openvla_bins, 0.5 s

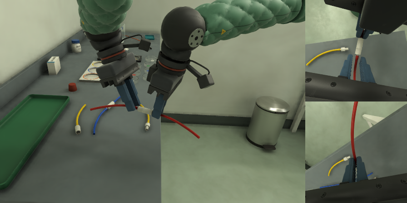R 13 26 568, -23 81 54, -38 44 -81, 5. L -51 6 590, 33 89 31, -39 43 -81, 19. Camera 391, 4 -87 -48

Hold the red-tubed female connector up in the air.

115 134 136 127 156 145 1 113 101 120 129 126 128 44
